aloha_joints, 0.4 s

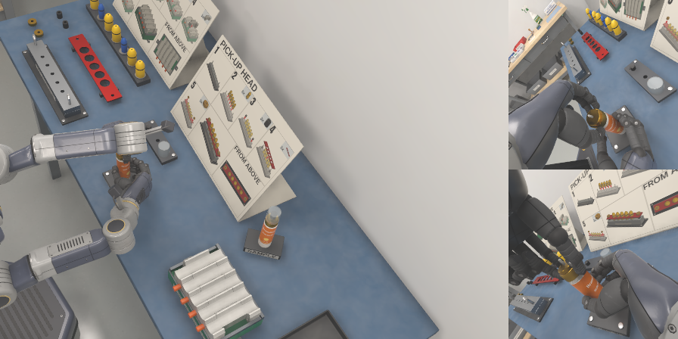R joints 77 1 -64 95 73 -64 3, 479 -88 938, 6 95 -29, 100 -6 0, 28, tips 15 25 124, 21 68 125, 5 69 125, -13 67 122, -28 65 109. L joints -67 75 59 44 -94 -109 101, 478 -84 997, 0 0 -100, -17 -99 0, 31, tips 15 -23 124, 24 -70 125, 7 -69 125, -10 -40 66, -22 -39 60. Torso joints 614. Base. Camera 57 -897 2268, 44 38 -82, 78 -60 14
[-1.166, 1.309, 1.032, 0.767, -1.638, -1.904, 1.759, 0.32, 0.015, -0.023, 0.124, 0.024, -0.070, 0.125, 0.007, -0.069, 0.125, -0.010, -0.040, 0.066, -0.022, -0.039, 0.060, 1.344, 0.025, -1.108, 1.664, 1.278, -1.116, 0.050, 0.29, 0.015, 0.025, 0.124, 0.021, 0.068, 0.125, 0.005, 0.069, 0.125, -0.013, 0.067, 0.122, -0.028, 0.065, 0.109, 0.614, 0.000, 0.000, 0.000]

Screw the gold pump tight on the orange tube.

[-1.116, 1.341, 1.042, 0.679, -1.624, -1.962, 1.892, 0.27, 0.015, -0.028, 0.123, 0.024, -0.065, 0.125, 0.006, -0.065, 0.125, -0.010, -0.040, 0.066, -0.021, -0.039, 0.060, 1.346, 0.023, -1.107, 1.665, 1.277, -1.120, 0.050, 0.14, 0.015, 0.045, 0.118, 0.020, 0.057, 0.122, 0.004, 0.062, 0.123, -0.012, 0.063, 0.121, -0.028, 0.065, 0.109, 0.614, 0.000, 0.000, 0.000]
